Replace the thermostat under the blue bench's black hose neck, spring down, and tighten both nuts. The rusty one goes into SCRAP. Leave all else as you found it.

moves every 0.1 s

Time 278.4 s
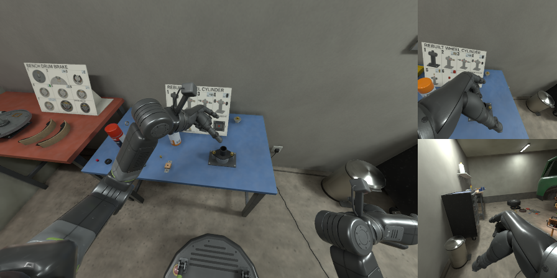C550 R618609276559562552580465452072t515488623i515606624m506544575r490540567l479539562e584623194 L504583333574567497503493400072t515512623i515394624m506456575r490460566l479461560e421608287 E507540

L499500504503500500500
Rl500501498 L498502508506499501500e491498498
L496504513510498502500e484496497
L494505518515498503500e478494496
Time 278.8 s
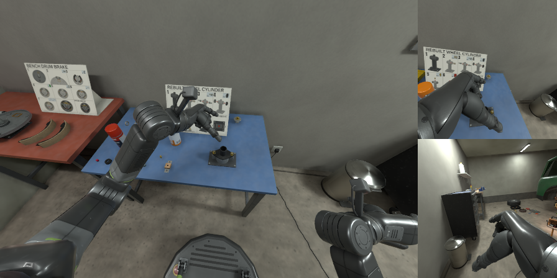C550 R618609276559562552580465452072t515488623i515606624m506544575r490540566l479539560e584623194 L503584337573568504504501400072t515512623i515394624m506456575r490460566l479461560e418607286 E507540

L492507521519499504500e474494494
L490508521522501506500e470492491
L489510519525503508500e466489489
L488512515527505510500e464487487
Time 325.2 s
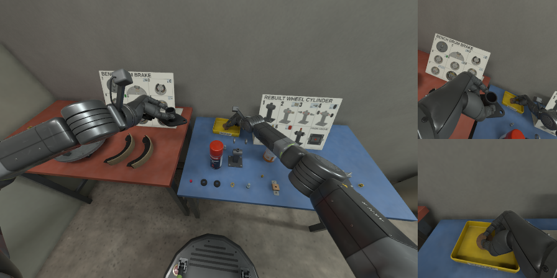C550 R523642397440577523535500594000t515536624i516557625m506545563r490543556l478542551e567587290 L464574342568564536547500412015t514474624i515435625m506455563r490457556l478458551e373564272 E507540

hold
hold
hold
Rt502515495i502486495
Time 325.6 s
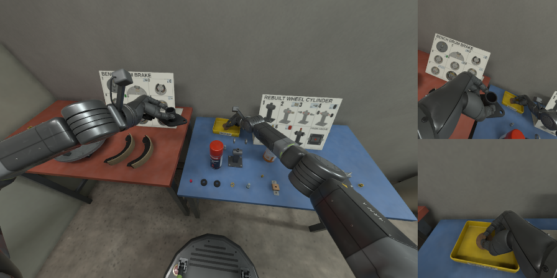C550 R523642397440577523536500593000t516536624i516557625m506545563r490543556l478542551e567587290 L464574342568564536547500412015t514474624i515435625m506455563r490457556l478458551e373564272 E507540

R501498499t501505499i501495499
R502496498t500499500i500501500
R503494498t500499500i500501500 Lt505472491
R505488496t500499499i500502499
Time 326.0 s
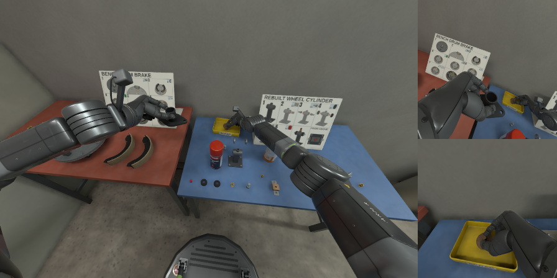C550 R524641397440577523536500593004t515533625i516559626m506545563r490543556l478542551e568587290 L464574342568564536547500412015t515475624i515435625m506455563r490457556l478458551e373564272 E507540

R507481495t500498500i499502500
R509474491501502501500t500495500i499506500m500500502r500499501l500499501
R508470487501504502500t500490500i499511500r500499502l501498503e531496493
R504465481501508503500t500486500i500514500m500499507r500498506l500498505e533498489
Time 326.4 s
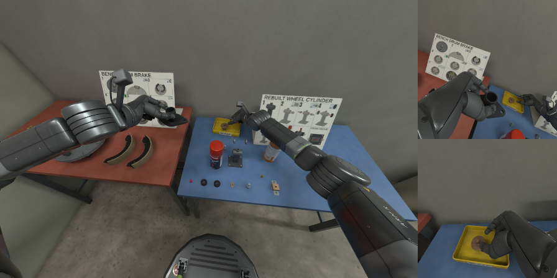C550 R527631393440576526539500592015t515526624i515567625m506545565r490542558l479540553e578586287 L464574342568564536547500412015t516475624i515435625m506455563r490457556l478458551e373564272 E507540

R501459476502511503500t500490500m500499504r500499504l500499503
R498456471502514504500m500499507r500498504l500500502
R497453469503516504500m500500505r500498503l501500502
R496453469503516504500m500500504r500499503e512502492
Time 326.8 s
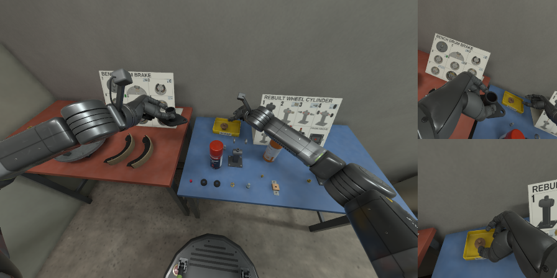C550 R526613383443572540557499582026t515518624i515575626m506543573r490539563l479539557e589588282 L464574342568564536547500412015t516475624i515435625m506455563r490457556l478458551e373564272 E507540

R496456471503515504500m500500502r500500502l500500502e508499496
R497466478502511504500l500500502
R499478486500507503500r500501501
R500489493500503501500r500501501
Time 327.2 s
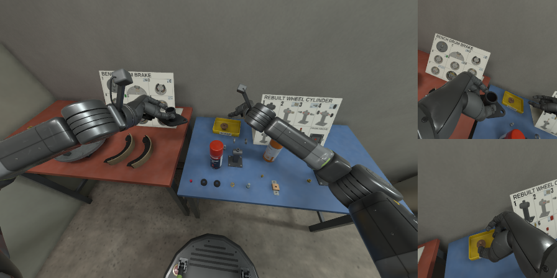C550 R525601376447568550568500573026t515518624i515575626m506543574r490540565l478539559e591587281 L464574342568564536547500412015t516475624i515435625m506455563r490457556l478458551e373564272 E507540

R499496497500501500500r500501501l500500501
hold
R500499499 Lt502472490
hold
